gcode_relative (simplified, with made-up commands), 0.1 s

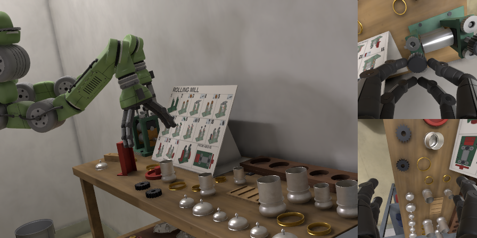R 380 -500 183, 14 -15 -98, 99 1 14, 126, tips 18 -74 147, 18 74 147, -18 74 147, -18 -74 147. L 627 -36 199, 10 -4 -99, 35 94 0, 31, tips 20 24 145, 18 -24 146, -18 -7 147, -18 8 146. Base. Camera -193 -1706 430, 48 86 -16, 84 -51 -17

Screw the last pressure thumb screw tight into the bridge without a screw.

T2 G91 G1 X-0.3 Y-0.2 Z1.0 A0.0 B0.0 C0.0 S45.7
T2 M100 (thumb) -0.5 4.6 0.7
T2 M100 (index) 0.0 -5.1 0.3
T2 M100 (middle) 0.0 -8.4 0.2
T2 M100 (ring) 0.0 9.3 0.2
